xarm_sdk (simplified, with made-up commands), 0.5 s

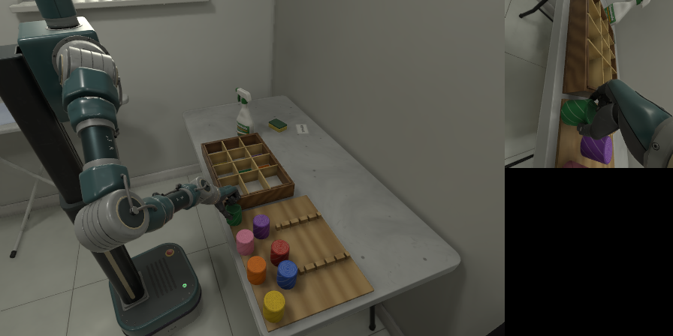R 344 -263 65, 32 -30 -90, 70 72 1, 29, tips 15 16 125, 15 76 126, 6 44 70, -10 41 62, -22 40 56. Base. Camera 47 -879 815, 41 66 -63, 85 -53 0
arm.set_servo_cartesian([344.5, -262.6, 65.5, 179.2, 26.0, 135.6])
arm.set_gripper_position(257)
arm.move_thumb(15.3, 15.8, 124.6)
arm.move_index(14.9, 76.0, 125.6)
arm.move_middle(6.2, 43.7, 70.3)
arm.move_ring(-9.7, 40.7, 62.5)
arm.move_little(-21.7, 40.0, 56.4)
base.move(0.0, 0.0, 0.0)

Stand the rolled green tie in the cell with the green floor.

arm.set_servo_cartesian([344.8, -262.6, 86.2, 179.2, 26.1, 135.6])
arm.set_gripper_position(221)
arm.move_thumb(15.3, 18.1, 124.6)
arm.move_index(15.0, 73.4, 125.5)
arm.move_middle(6.2, 43.6, 71.8)
arm.move_ring(-9.7, 40.9, 63.3)
arm.move_little(-20.7, 39.1, 57.3)
